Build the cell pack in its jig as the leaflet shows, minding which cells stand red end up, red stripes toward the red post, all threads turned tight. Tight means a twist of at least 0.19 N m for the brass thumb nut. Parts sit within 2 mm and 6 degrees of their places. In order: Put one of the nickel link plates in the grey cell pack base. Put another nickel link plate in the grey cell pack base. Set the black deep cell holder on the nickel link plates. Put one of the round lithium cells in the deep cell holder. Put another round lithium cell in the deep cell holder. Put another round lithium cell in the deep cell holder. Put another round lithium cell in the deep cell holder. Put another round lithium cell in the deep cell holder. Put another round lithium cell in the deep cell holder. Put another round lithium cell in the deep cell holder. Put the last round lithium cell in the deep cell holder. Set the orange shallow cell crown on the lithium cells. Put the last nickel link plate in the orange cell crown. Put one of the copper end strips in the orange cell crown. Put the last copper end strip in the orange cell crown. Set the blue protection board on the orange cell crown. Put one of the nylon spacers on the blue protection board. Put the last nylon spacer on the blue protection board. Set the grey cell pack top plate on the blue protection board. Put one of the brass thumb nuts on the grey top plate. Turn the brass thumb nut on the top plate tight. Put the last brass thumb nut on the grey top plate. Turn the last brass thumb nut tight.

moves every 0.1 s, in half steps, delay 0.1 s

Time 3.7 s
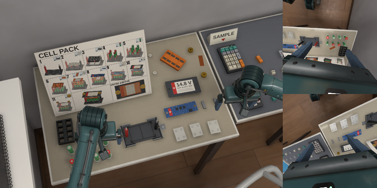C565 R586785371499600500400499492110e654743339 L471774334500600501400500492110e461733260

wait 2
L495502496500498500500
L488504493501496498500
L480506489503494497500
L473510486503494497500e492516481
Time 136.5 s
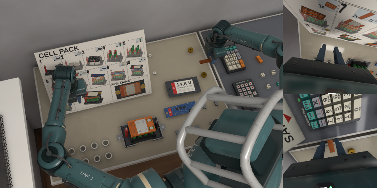C565 R584836454499600499526500403033e630750403 L440812389501600500597499526026e440751314

R497508500500504500500
R496514499500506500500
R496514499
R497510500
R500506500
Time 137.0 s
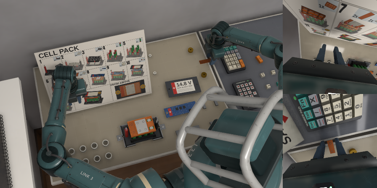C565 R583838454499600499523500403033e628752403 L440812389501600500597499526026e440751314

hold
hold
R500502500500500500478
hold
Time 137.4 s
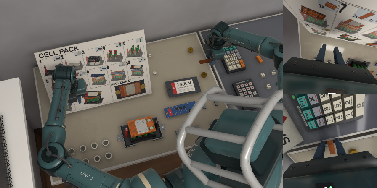C565 R583839454499600499523500403033e628752403 L440812389501600500597499526026e440751314

hold
hold
hold
hold
hold
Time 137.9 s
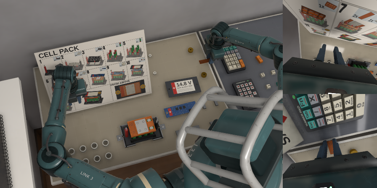C565 R583839454499600500523500403018e628752403 L440812389501600500597499526026e440751314

hold
R498488496498498499500
R494474492498494499500
R475466474500484500500
R454466452500472500500
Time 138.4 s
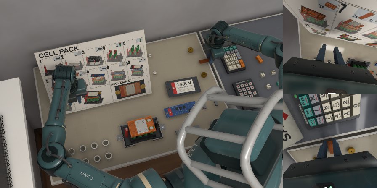C565 R581834451500600499529499404018e630749403 L440812389501600500597499526026e440751314

R442470435500462500500
R439474432499460502500
R437478431499460502500
R436476433499462502500
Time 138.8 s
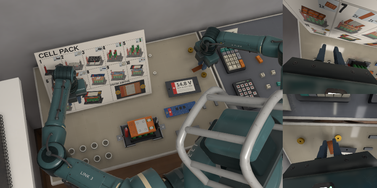C565 R568829436500600499555500416018e630746403 L440812389501600500597499526026e440751314

R437476431499462502500e478484508
R437476431499460502500
R437478431500460500500
R436476433500462500500
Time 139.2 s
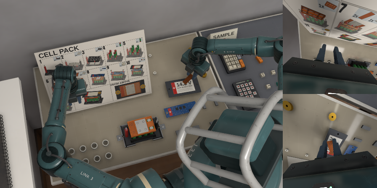C565 R555823421499600499577500436018e624743405 L440812389501600500597499526026e440751314

R437476431500462500500
R437476431499460502500
R437478431499460502500
R436478433499462502500
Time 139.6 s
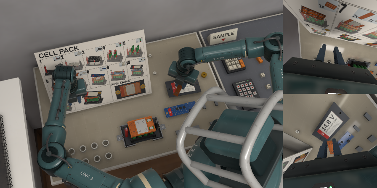C565 R541818406499600499592500461018e614742406 L440812389501600500597499526026e440751314

R437476431500462500500e435486501
R437476431500460500500
R437476431499460502500
R437476431499462502500
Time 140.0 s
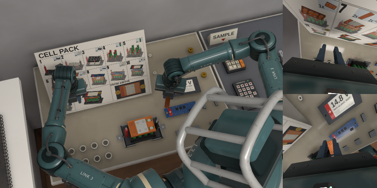C565 R528813391499600499599501490018e600740406 L440812389501600500597499526026e440751314

R437478431500462500500
R437484431500462500500
R445510440500464503500
R457536452500470503500
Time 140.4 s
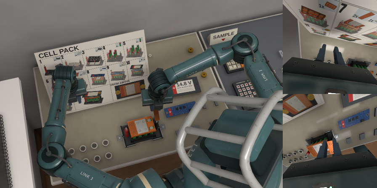C565 R515811377499600499598501518018e585740402 L440812389501600500597499526026e440751314

R476542473500482500500
R490534490
R498520499
hold
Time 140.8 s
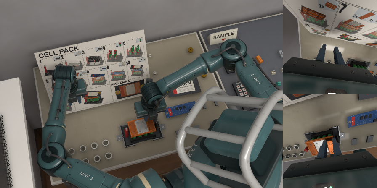C565 R512818373499600499597501526018e580744400 L440812389501600500597499526026e440751314

hold
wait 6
R499502502
R497506503
R497506500
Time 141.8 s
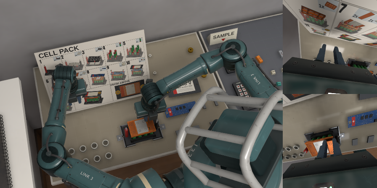C565 R512819373499600499597501526018e580744400 L440812389501600500597499526026e440751314

R498506499
hold
hold
hold
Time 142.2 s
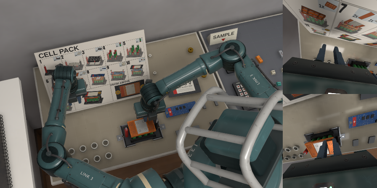C565 R511820373499600499597501526018e580745400 L440812389501600500597499526026e440751314

R500500500500500500510
R500500500500500500508
hold
hold
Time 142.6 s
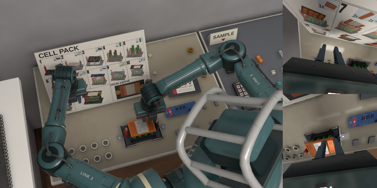C565 R511820373499600499597501526026e580745400 L440812389501600500597499526026e440751314

hold
hold
R502486501
R503476503500496500500
R510476510500484500500
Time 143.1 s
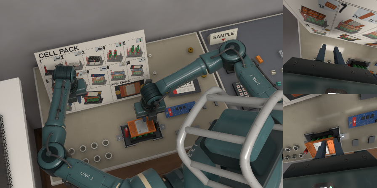C565 R512818374499600499597501526026e580744400 L440812389501600500597499526026e440751314

R518482520500470500532
R523492526499462502500
R525502526499462502500
R527506527500462500500
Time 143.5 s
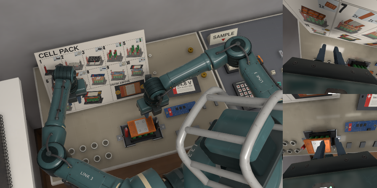C565 R515815378499600498588502547042e586742403 L440812389501600500597499526026e440751314

R527504527500462500500
R528504526500462500500
R529506524500462500500
R529506524500462500500e531492507
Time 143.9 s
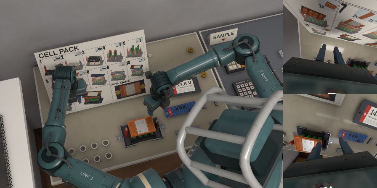C565 R521816383499600498571502570058e593741404 L440812389501600500597499526026e440751314

R532504521500462500500e531490507
R535504518502462501500 Le499494502
R534506515500462500500
R534504512500462500500
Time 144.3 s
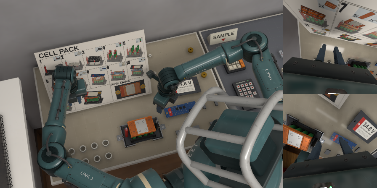C565 R528817388499600499549502587058e600740406 L440812389501600500597499526026e440750314

R535506508500464500500
R532504505500470500500
R525504505500476500500
R520502504500480500500
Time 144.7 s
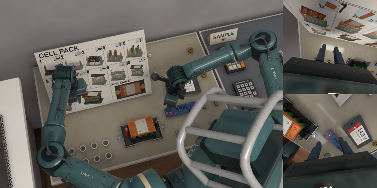C565 R535818390499600498525502597058e606740406 L440812389501600500597499526026e440750314

R520504501500480500500
R527508501500474500500
R532514502500466500500
R532520502500462500500
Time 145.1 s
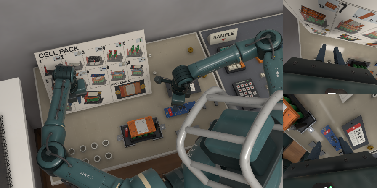C565 R541819390499600499507502600058e611740406 L440812389501600500597499526026e440750314

R527526501502462501500
R520532501502464501500
R514536501501468498500
R509536502501482498500
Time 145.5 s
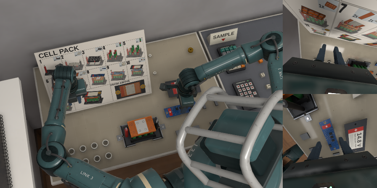C565 R546826390499600499480501598058e614742406 L440812389501600500597499526026e440750314

R504532501500494500500
R503518500
hold
hold
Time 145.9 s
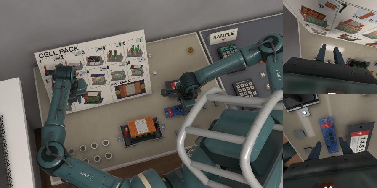C565 R547831391499600499474500597058e614745406 L440812389501600500597499526026e440750314

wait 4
R499506502
R497514503
R497524500e490508500
R497528500e490508500
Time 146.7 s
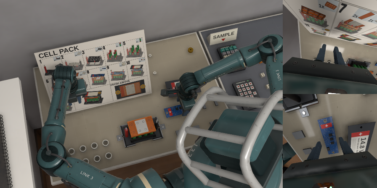C565 R546833391499600499474501597058e613746406 L440812389501600500597499526026e440750314

R500522500
R500514500
hold
R500502500
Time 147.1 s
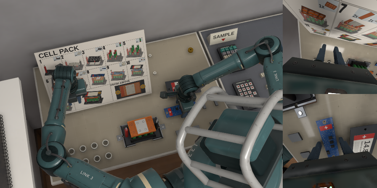C565 R546837391499600499474501597058e612747406 L440812389501600500597499526026e440750314

R500500500500500500478
hold
hold
hold
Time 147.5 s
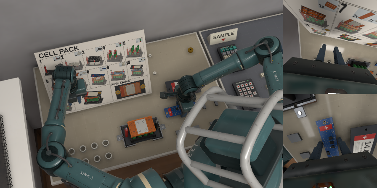C565 R546837391499600499474501597044e612747406 L440812389501600500597499526026e440750314

hold
hold
hold
R500500500500500500490
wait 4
R500488500
R500474500
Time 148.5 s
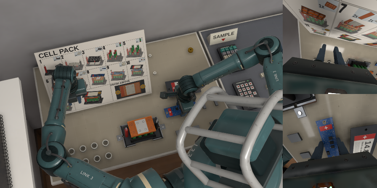C565 R546836391499600499474501597043e612747406 L440812389501600500597499526026e440750314

R496450499
R491432495
R476418485
R456418475
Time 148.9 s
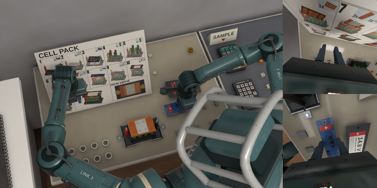C565 R544823390499600499475500597043e613740406 L440812389501600500597499526026e440750314

R435434463
R423454455e420478497
R417472450e411486489
R412484449
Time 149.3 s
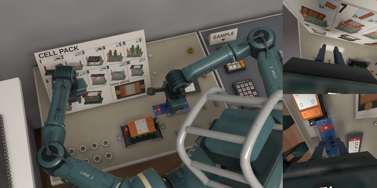C565 R528812380500600499474501597043e596735405 L440812389501600500597499526026e440750314

R409490447
R411490448
R420494453
R432500460500500503500
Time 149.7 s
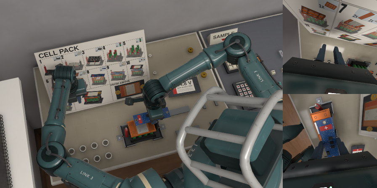C565 R510810369500600499474501597043e577737399 L440812389501600500597499526026e440750314

R458512476
R480518489
R496514499
hold
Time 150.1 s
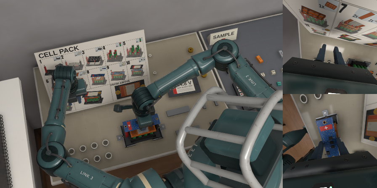C565 R504812366499600499474501597043e571739396 L440812389501600500597499526026e440750314

hold
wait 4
R503510500
R503520500
R503526500
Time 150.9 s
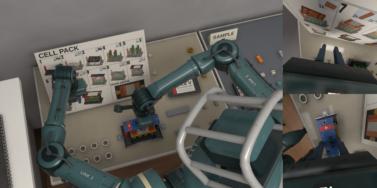C565 R504814366499600499474501597043e571740396 L440812389501600500597499526026e440750314

R500524500
R500522500
R500518500
R500510500
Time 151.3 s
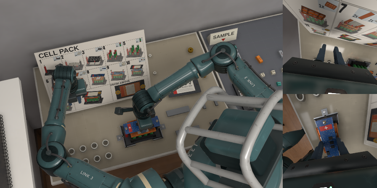C565 R505819366499600499474501597043e571743396 L440812389501600500597499526026e440750314

hold
hold
R500502500500500500510
R500502500500500500509
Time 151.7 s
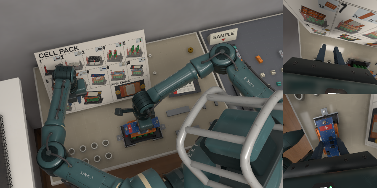C565 R504820366499600499474501597044e571743396 L440812389501600500597499526026e440750314

hold
hold
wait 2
R500488500
R506472502500502500500
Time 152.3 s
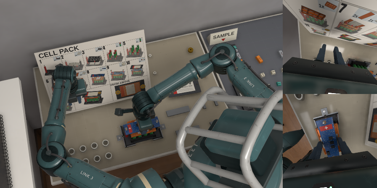C565 R505819366499600499474501597052e571743396 L440812389501600500597499526026e440750314

R526460509500516500500
R550458515500530500500
R563460520500538500500
R570464521500538500500
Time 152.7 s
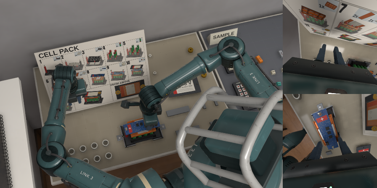C565 R514810369499600499493500600052e580737401 L440812389501600500597499526026e440750314

R572468522500538500500e569468523
R574468524498540499500
R575468522498540499500
R573468521500538497500
